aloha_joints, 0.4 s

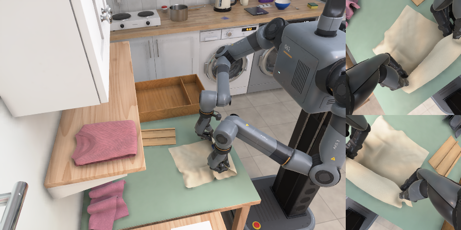R joints 35 45 -65 117 47 -85 71, 402 -70 861, -56 -1 -83, 82 4 -56, 0, tips 15 44 124, 24 53 126, 6 53 126, -13 48 121. L joints 5 17 -34 114 17 -105 37, 396 108 862, -57 2 -82, -82 6 57, 0, tips 16 -36 125, 24 -51 125, 6 -49 125, -14 -43 56. Torso joints 738. Base. Camera 681 720 1699, -9 -76 -64, -99 16 -5
[0.090, 0.299, -0.585, 1.991, 0.304, -1.838, 0.644, 0.00, 0.016, -0.036, 0.125, 0.024, -0.051, 0.125, 0.006, -0.049, 0.125, -0.014, -0.043, 0.056, 0.610, 0.784, -1.137, 2.045, 0.825, -1.491, 1.240, 0.00, 0.015, 0.044, 0.124, 0.024, 0.053, 0.126, 0.006, 0.053, 0.126, -0.013, 0.048, 0.121, 0.738, 0.000, 0.000, 0.000]

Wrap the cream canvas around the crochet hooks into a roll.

[0.100, 0.295, -0.581, 1.975, 0.311, -1.841, 0.641, 0.00, 0.020, -0.060, 0.116, 0.023, -0.038, 0.120, 0.006, -0.039, 0.119, -0.013, -0.042, 0.057, 0.617, 0.778, -1.133, 2.029, 0.845, -1.498, 1.230, 0.00, 0.019, 0.066, 0.115, 0.023, 0.037, 0.119, 0.006, 0.045, 0.122, -0.013, 0.048, 0.121, 0.738, 0.000, 0.000, 0.000]
